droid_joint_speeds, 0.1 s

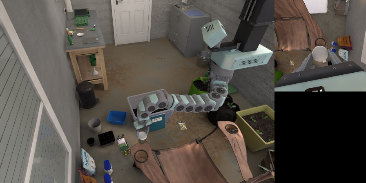R joints -61 30 33 6 0 -37 75, 716 133 984, 0 0 -100, 98 19 0, 60. Torso joints 252. Base. Camera 938 819 2032, -20 -72 -66, -96 26 0

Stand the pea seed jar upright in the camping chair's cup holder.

[0.00, 0.01, -0.01, 0.00, -0.04, -0.01, 0.00, 0.54, -0.103, 0.000, 0.000, 0.00]
